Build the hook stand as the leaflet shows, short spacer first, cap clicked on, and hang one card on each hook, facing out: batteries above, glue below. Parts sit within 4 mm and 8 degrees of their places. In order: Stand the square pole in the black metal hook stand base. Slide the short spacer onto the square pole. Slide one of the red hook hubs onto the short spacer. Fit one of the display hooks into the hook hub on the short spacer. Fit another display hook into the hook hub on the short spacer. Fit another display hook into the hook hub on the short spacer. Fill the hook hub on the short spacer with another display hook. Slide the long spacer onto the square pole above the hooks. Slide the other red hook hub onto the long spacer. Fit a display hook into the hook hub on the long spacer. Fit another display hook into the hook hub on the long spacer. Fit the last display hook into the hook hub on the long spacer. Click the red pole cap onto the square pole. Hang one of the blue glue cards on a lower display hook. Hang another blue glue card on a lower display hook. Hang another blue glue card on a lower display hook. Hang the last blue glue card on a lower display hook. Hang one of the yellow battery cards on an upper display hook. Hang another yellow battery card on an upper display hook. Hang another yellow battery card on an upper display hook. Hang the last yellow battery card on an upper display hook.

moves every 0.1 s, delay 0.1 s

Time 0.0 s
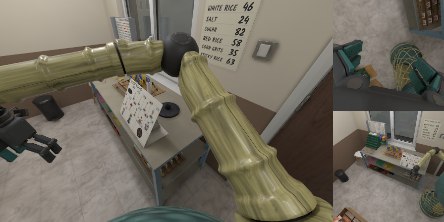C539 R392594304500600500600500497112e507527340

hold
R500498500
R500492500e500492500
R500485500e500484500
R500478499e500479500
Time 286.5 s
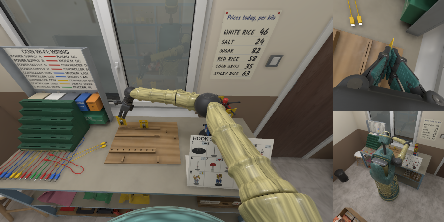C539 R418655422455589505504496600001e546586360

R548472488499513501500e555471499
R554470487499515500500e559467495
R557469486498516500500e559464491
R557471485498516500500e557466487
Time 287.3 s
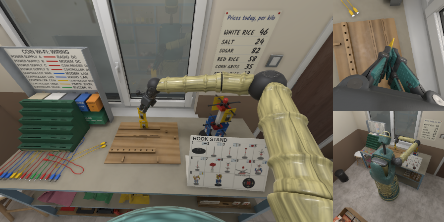C539 R467629409461589525551498586001e599554350

R562478485499517500500e551478472
R561480485498517500500e549481470
R561481485498517500500e547484468
R561480485499517500500e546486466
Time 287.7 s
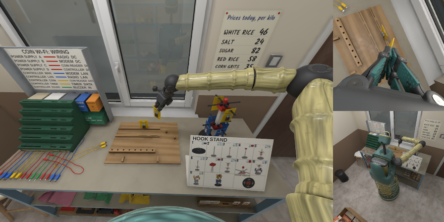C539 R494620403468588534571499570001e621546336

R562479485499517499500e545488464
R561478485499517499500e543490462
R560478486499517500500e541492460
R560477486499517500500e539493459
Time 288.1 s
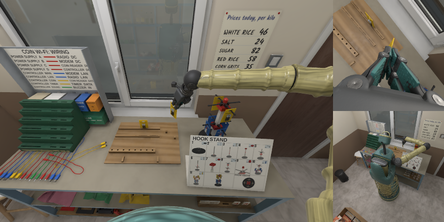C539 R517611397476588540585499552001e636542324

R560476486499517500500e537495458
R557477486499517500500e532498460
R552480487499515499500e529501463
R546486490499513499500e524503468
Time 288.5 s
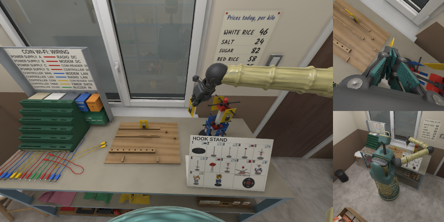C539 R543601390485588545596501530001e653541305

R535499494500509499500e518507477
R524512497500506500500
R514515500
R507512501
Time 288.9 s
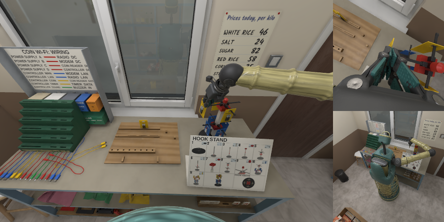C539 R557602388491588546598501518001e661544294

R502506500
hold
hold
hold
R501502500498500498500
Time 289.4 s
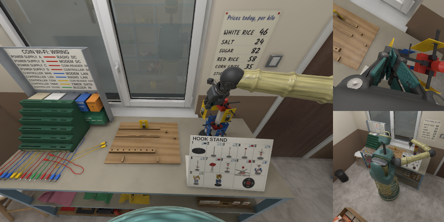C539 R558604388491588546598501518001e662546293

R504504501497500497500
R509503503498501498500
R515501504499501499500
R518500503
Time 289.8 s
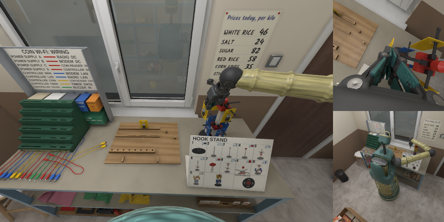C539 R560606388494590543598499517001e662545294

R519500503
R518500503e508508489
R516500503e508509490
R512502502
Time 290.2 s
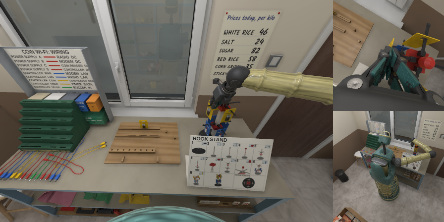C539 R568606390494590543599499517001e665548289

R507503501
hold
R499500500
hold
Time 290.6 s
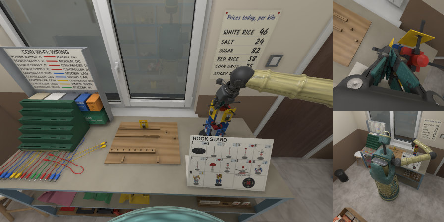C539 R572607390494590543599499517001e667549287

hold
R500500500500500500510
R499500500500500500507
hold
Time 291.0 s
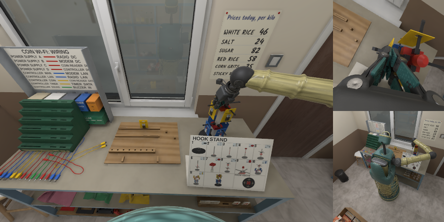C539 R572607390494590543599499517008e667549287

hold
hold
hold
hold
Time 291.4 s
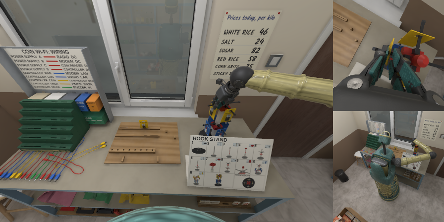C539 R572607390494590543599499517013e667549287

R500491496
R501482491
R502474487
R501471487500500500505
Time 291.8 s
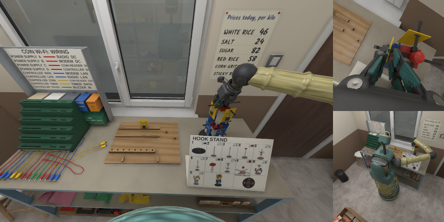C539 R572602388494590543599499517013e667548285

R495477490500502500500
R488485494499505500500e494491507
R476499502499510500500e485488523
R465512509498514500500e475483537
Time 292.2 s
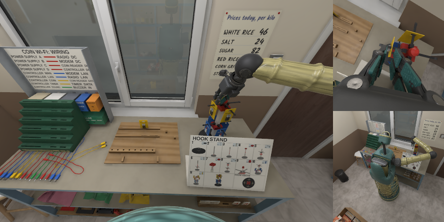C539 R567594385497590543600499509018e665543287

R453520514498518500500e462479551
R445524517498521501500e450478559
R441525518499523501500e443481561
R441526517499523501500e438487560
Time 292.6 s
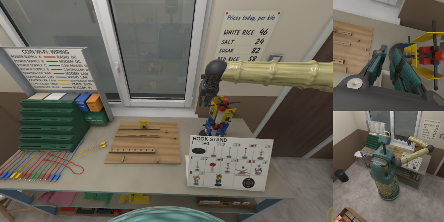C539 R549602391508591540598500483018e651536305

R440526517499523501500e434492557
R441526518499523502500e433497551
R441526518499524502500e431503547
R442526517499524501500e430508543
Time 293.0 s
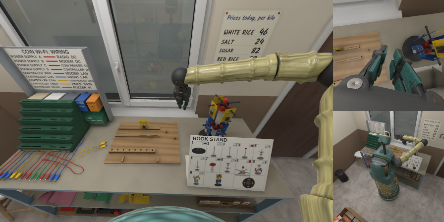C539 R523614399520592534586500449018e622532330

R442526517500523501500e430511538
R441526517500523502500e431516533
R441526518500523502500e430519528
R442526518500523502500e431522523
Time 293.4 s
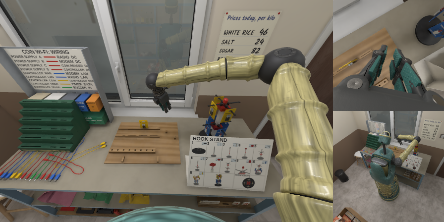C539 R497626407529593524562501422018e591537348

R441526518501523502500e431525519
R441526518501523502500e431529515
R442526518501523502500e431533511
R444527518501522502500e433532505
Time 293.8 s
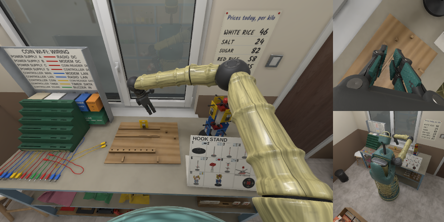C539 R471637415534593513530502405018e560548357

R451527516501520502500e438531501
R460527513501517501500e447532498
R475528510501511501500e466530498
R490527506501505501500
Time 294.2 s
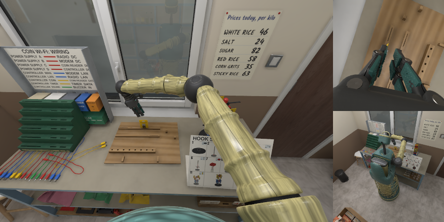C539 R450649421535594503502503400018e532563358

R500521504501502501500
R503514501
R502506501
hold
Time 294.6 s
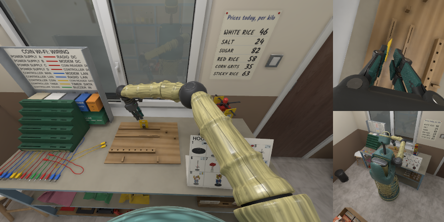C539 R449657422534594503499503400018e527570357

hold
hold
hold
R502505501501501499500
R504511501
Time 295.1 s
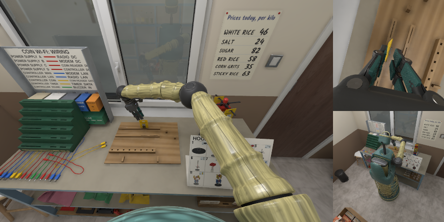C539 R450658422534594503499504400018e527571357

R504515501501501499500
R503515501e500511501
R501512500500500500500
R501508500
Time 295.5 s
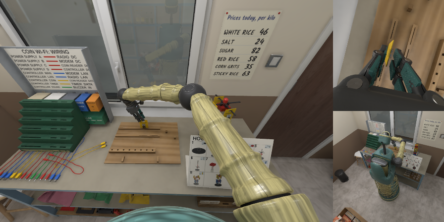C539 R451663423536593504498505400018e527574358

R501504500
hold
hold
R500499500500500500482
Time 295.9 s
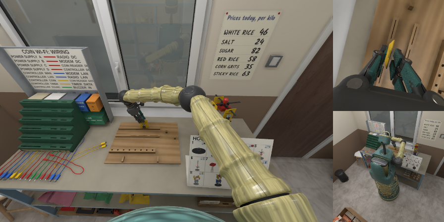C539 R451666423536593504498505400018e527575358

hold
hold
hold
hold
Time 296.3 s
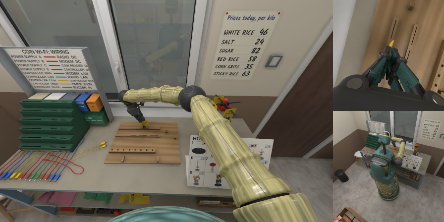C539 R451665423536593503498504400001e527575358

hold
R500491499
R500482498
R501473499500500500500e506485500
R505471500500498500500e509484501
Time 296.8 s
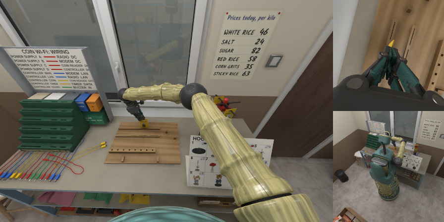C539 R452659423535593504498505400001e528571358

R520475503500493500500e524481503
R538479505500488500500e543478504
R552478506499483500500e556475503
R560476508499480500500e564474500
